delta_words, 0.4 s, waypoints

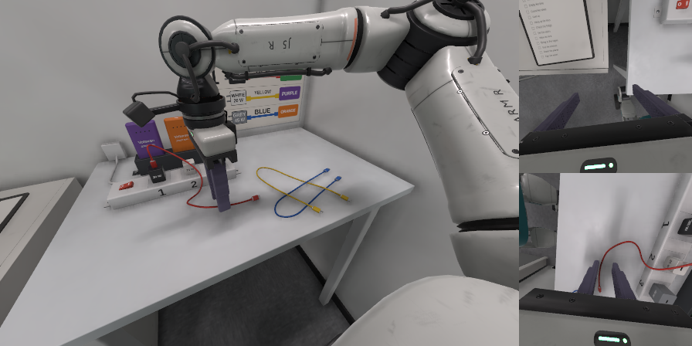R -83 252 275, 1 100 1, -49 0 87, 32. L -413 155 43, 0 100 0, 85 0 53, 128. Base. Head -32 34. Camera 290, 0 56 83, 100 0 0

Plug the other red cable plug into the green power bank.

R right 63 up 5 away 35 tipaway 1 tipright 4 L right 0 B500500500
